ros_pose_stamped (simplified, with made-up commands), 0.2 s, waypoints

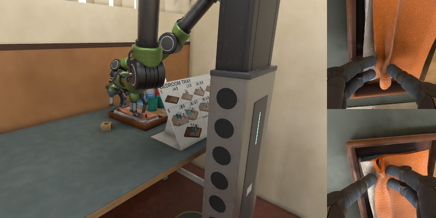R 625 -43 67, 0 -22 -98, 3 -98 22, 15, tips 0 -16 145, 12 15 146, -12 16 146. L 443 -49 67, 1 -22 -98, 2 -98 22, 15, tips 0 16 145, 12 -16 146, -12 -15 146. Base. Camera -375 684 448, 63 -71 -31, -75 -66 0
right_pose: {position: {x: 0.6249, y: -0.0433, z: 0.0671}, orientation: {x: 0.994, y: 0.015, z: 0.000, w: 0.110}}
right_gripper: {position: 0.0148}
right_thumb: {thumb_x: 0.0000, thumb_y: -0.0163, thumb_z: 0.1447}
right_index: {index_x: 0.0115, index_y: 0.0153, index_z: 0.1463}
right_middle: {middle_x: -0.0115, middle_y: 0.0158, middle_z: 0.1463}
left_pose: {position: {x: 0.4431, y: -0.0489, z: 0.0669}, orientation: {x: 0.994, y: 0.011, z: 0.004, w: 0.111}}
left_gripper: {position: 0.0148}
left_thumb: {thumb_x: 0.0000, thumb_y: 0.0164, thumb_z: 0.1448}
left_index: {index_x: 0.0115, index_y: -0.0155, index_z: 0.1461}
left_middle: {middle_x: -0.0115, middle_y: -0.0155, middle_z: 0.1461}
base: {forward: 0.0000, left: 0.0000, turn_left: 0.000}

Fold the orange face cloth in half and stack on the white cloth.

right_pose: {position: {x: 0.6247, y: -0.0376, z: 0.0679}, orientation: {x: 0.997, y: 0.015, z: 0.002, w: 0.079}}
right_gripper: {position: 0.0257}
right_thumb: {thumb_x: 0.0000, thumb_y: -0.0219, thumb_z: 0.1462}
right_index: {index_x: 0.0115, index_y: 0.0199, index_z: 0.1469}
right_middle: {middle_x: -0.0115, middle_y: 0.0202, middle_z: 0.1470}
left_pose: {position: {x: 0.4435, y: -0.0432, z: 0.0682}, orientation: {x: 0.997, y: 0.011, z: 0.005, w: 0.080}}
left_gripper: {position: 0.0253}
left_thumb: {thumb_x: 0.0000, thumb_y: 0.0217, thumb_z: 0.1456}
left_index: {index_x: 0.0115, index_y: -0.0201, index_z: 0.1467}
left_middle: {middle_x: -0.0115, middle_y: -0.0201, middle_z: 0.1468}
base: {forward: 0.0002, left: -0.0005, turn_left: 0.000}
